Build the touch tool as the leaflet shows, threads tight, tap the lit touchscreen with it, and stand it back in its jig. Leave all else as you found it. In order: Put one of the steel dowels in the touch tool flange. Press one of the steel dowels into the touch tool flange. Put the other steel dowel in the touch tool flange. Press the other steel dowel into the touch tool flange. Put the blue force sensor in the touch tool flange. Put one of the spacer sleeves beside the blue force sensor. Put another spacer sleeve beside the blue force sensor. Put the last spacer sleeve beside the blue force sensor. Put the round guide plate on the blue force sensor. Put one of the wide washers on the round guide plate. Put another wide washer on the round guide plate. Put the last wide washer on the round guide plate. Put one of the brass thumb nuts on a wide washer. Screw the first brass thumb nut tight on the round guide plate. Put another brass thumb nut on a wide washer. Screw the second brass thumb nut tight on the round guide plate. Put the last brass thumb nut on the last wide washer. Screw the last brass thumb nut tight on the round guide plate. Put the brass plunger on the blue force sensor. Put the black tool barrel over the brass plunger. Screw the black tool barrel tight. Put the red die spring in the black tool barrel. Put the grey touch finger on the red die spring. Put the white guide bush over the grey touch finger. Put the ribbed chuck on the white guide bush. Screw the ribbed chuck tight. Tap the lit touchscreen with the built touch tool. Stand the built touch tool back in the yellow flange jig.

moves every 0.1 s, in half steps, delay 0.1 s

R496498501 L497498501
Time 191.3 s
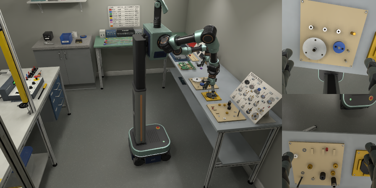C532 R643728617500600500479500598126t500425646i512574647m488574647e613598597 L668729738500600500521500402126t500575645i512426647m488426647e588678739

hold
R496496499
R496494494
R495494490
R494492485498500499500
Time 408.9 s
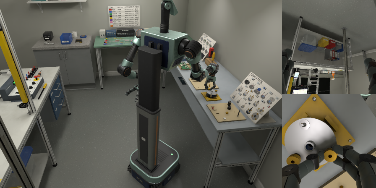C532 R667757681501600500437501577011t500485645i512514646m488513646e614688623 L474768663440564453561500421126t500575645i512426647m488426647e463686644

R496498499502620501500
R496498499502620501500
R496498499502620501500
R496498499500620500500
R498498499500620500500
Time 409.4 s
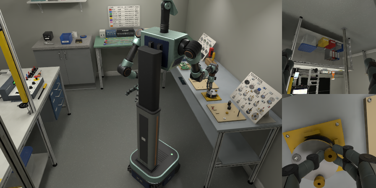C532 R667757681500600500537500593011t500485645i512514646m488513646e614688622 L474768663440564453561500421126t500575645i512426647m488426647e463686644

R497498501500618500500
R497498501503622499500
R497498501503618499500
R499498502502620501500
R499498502500622500500
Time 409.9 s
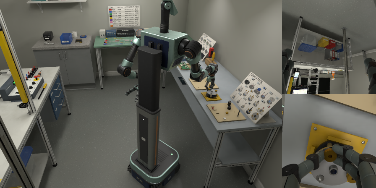C532 R667757681500600500597500523011t500485645i512514646m488513646e614688622 L474768663440564453561500421126t500575645i512426647m488426647e463686644

R499496502500622500500
R500496500500620500500
R500498500502620501500
R502498501501620498500
R502498501501620498500
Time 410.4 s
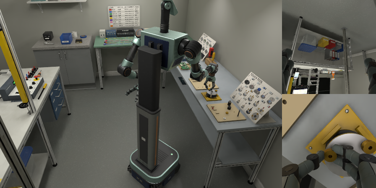C532 R667757682500600500568500427011t500485645i512514646m488513646e614688623 L474768663440564453561500421126t500575645i512426647m488426647e463686644

R502498501501622498500
R503498499502620501500t500512496i500491497m500491497
R501496498502620501500t500504499i500497499m500497499
R501498498500616500500t500499500i500501500m500501500
R501498498500578500500t500498500i500502500m500502500
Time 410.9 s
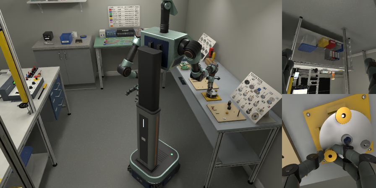C532 R667757682500600500469500405013t500484646i512515647m488515647e614688623 L474768663440564453561500421126t500575645i512426647m488426647e463686644

Rt500497500i500503500m500503500
R499498497500506500500t500496500i500504500m500503500
Rt500496500i500505500m500504500
Ri500503500
R496500499500494500500
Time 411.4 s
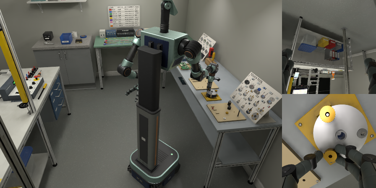C532 R667757682500600500455500411023t500479646i512520647m488520647e615688623 L474768663440564453561500421126t500575645i512426647m488426647e463686644

R496498499500456500500
R497498497500412500500
R499498497500386500500
R499498497500382500500
R499498497500380500500
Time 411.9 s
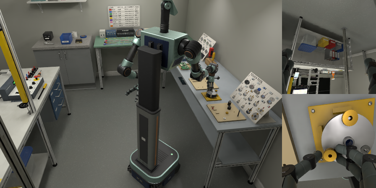C532 R667757682500600500525500403024t500479646i512520646m488520647e614688623 L474768663440564453561500421126t500575645i512426647m488426647e463686644

R497500497500378500500
R497498497500382500500
R497498497500380500500
R499498497500380500500
R499500496500382500500m500501500
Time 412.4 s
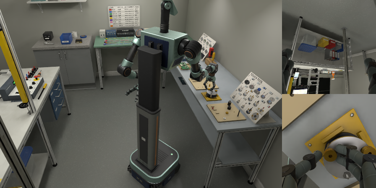C532 R666757681500600500597500475024t500479646i512520646m488520647e614688623 L474768663440564453561500421126t500575645i512426647m488426647e463686644

R501498496500380500500
R499498496500378500500
R499498497500382500500
R499498497500380500500
R501498498500380500500
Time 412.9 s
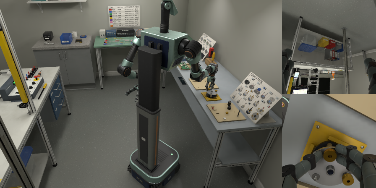C532 R667757681500600500568500573024t500479646i512520646m488521647e614688622 L474768663440564453561500421126t500575645i512426647m488426647e463686644

R501498498498380499500
R501498498498380499500
R501498498500382500500
R501498498500382500500
R501498498500378500500
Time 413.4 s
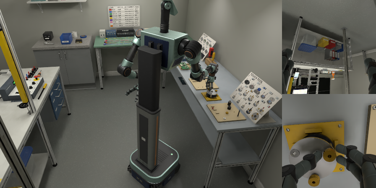C532 R667757681501600500470500595024t500479646i512520646m488521647e614688622 L474768663440564453561500421126t500575645i512426647m488426647e463686644

R500498500500378500500
R503498499500380500500t500499500
R500498500500380500500
R500498500498380499500
R497498501498380499500
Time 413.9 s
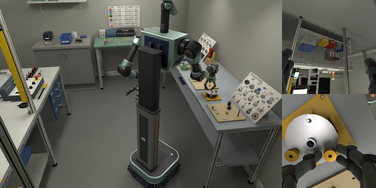C532 R668757681500600500402500519025t500479646i512520646m488521647e615688623 L474768663440564453561500421126t500575645i512426647m488426647e463686644

R497498501500380500500
R498498499500380500500t500501500i500499500m500499500
R501498498500410500500t500505500i500495500m500495500
R499498497500456500500
Rt500505500i500495500m500495500
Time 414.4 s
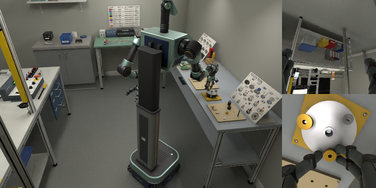C532 R668757682500600500419500441018t500482646i512517647m488517647e615688623 L474768663440564453561500421126t500575645i512426647m488426647e463686644

Rt500505500i500495500m500495500
Rt500500499i500498500m500499500
Rt500514494i500490496m500489496
Rt500526486i500481491m500480491
R500498500t500534480i500475487m500474487
R500498500500528500500t500531481
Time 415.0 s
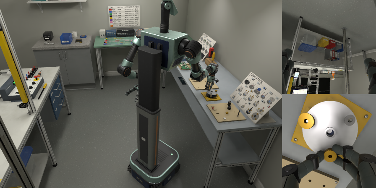C532 R667757682500600500419500442010t500486644i512513646m488513646e615688623 L475768663440564453561500421126t500575645i512426647m488426647e463686644

R499496497500574500500i500475488
R499496497501606498500t500530482
R499496497503618499500
R499496497503620499500
R497496497502620501500
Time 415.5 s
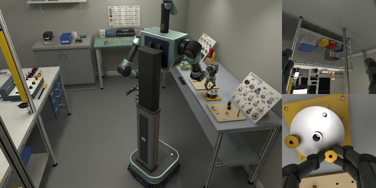C532 R668757681500600500405500532010t500486644i512513646m488513646e614688623 L474768663440564453561500421126t500575645i512426647m488426647e463686644

R497496497500620500500
R496496499500618500500
R496496499501618498500
R498496499501620498500
R498496499500620500500
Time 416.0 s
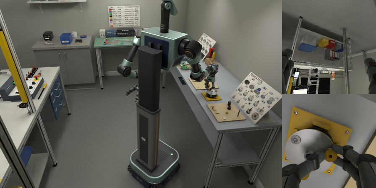C532 R667757681501600500471500596010t500486644i512513646m488513646e614688622 L474768663440564453561500421126t500575645i512426647m488426647e463686644

R497496501502616501500
R497496501503616499500
R497496501501618498500
R497498501500618500500
R499496502500618500500
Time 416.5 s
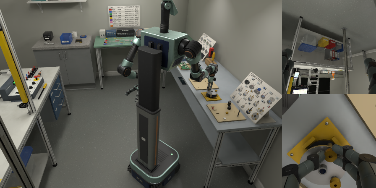C532 R667757681501600500568500573010t500486644i512513646m488513646e614688622 L474768663440564453561500421126t500575645i512426647m488426647e463686644

R499496502500618500500
R499498502500618500500
R500498500503618499500
R500496500503618499500
R500496500500618500500
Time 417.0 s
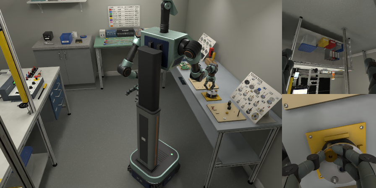C532 R666757681501600500597499477010t500486644i512513646m488513646e614688622 L474768663440564453561500421126t500575645i512426647m488426647e463686644

R502498501500618500500
R500498500500620500500
R501496498502618501500
R501496498502618501500t500529483i500475487
R501496498500616500500
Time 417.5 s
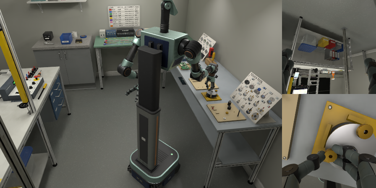C532 R667757682500600500529500404009t500486644i512513646m488513646e614688623 L475768663440564453561500421126t500575645i512426647m488426647e463686644

R499498497500590500500
R499498497500546500500
hold
hold
R497496497500508500500
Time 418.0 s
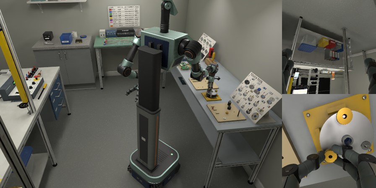C532 R667757682500600500489500401009t500486644i512512646m488513646e615687623 L474768663440564453561500421126t500575645i512426647m488426647e463686644

R497496497501548498500
R499498497503586499500
R499498497502572501500
hold
hold
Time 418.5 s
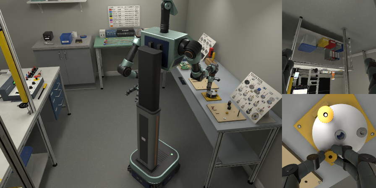C532 R668757682500600500449500414009t500486644i512511645m488514646e615688623 L474768663440564453561500421126t500575645i512426647m488426647e463686644

hold
Rt500516493i500488495m500486495
Rt500499500i500499500m500499500
Rt500499500i500501500m500501500
Rt500498500i500503500m500503500
Rt500498500i500504500m500504500
hold
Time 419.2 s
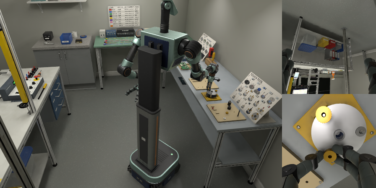C532 R667757682500600500448500414017t500482645i512515646m488517646e615688623 L474768663440564453561500421126t500575645i512426647m488426647e463686644

Rt500498500i500502500m500503500
Rt500500499i500502499m500503500
hold
Rm500501500
R498498499500476500500i500499500
R498498499500430500500
R498498499500394500500m500499500
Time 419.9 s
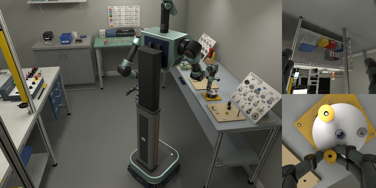C532 R667757682500600500468500405019t500482644i512517645m488519646e615688623 L474768663440564453561500421126t500575645i512426647m488426647e463686644

R499498497501384498500
R497498497501380498500
R497498497498382499500
R497496497498378499500
R499496497500382500500
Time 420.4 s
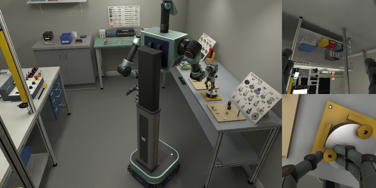C532 R667757682501600500566499425019t500482644i512517645m488518646e614688623 L474768663440564453561500421126t500575645i512426647m488426647e463686644

R499498497500390500500t500502501i500502501m500497500
R499498497500430500500
Rt500502501i500502501m500496501
R499498497500496500500t500498501m500496501
Rt500505498i500495499m500496499
